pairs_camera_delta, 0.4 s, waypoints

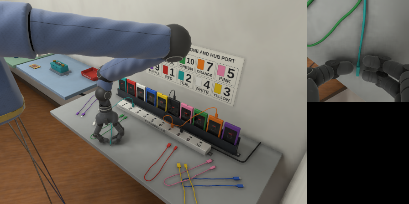R -222 204 1162, 5 92 39, 99 -10 9, 15, tips 0 -19 159, 15 18 160, -15 18 160. Base. Camera 1661, 1 -84 -54

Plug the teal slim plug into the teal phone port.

position x=+0 y=+1 z=+0 rotation rx=+0.0 ry=+0.0 rz=+0.0 grip=-11 thumb thumb_x=+0 thumb_y=+6 thumb_z=+0 index index_x=+0 index_y=-5 index_z=+0 middle middle_x=+0 middle_y=-5 middle_z=+0 | base forward=+0 left=+0 turn_left=+0.0
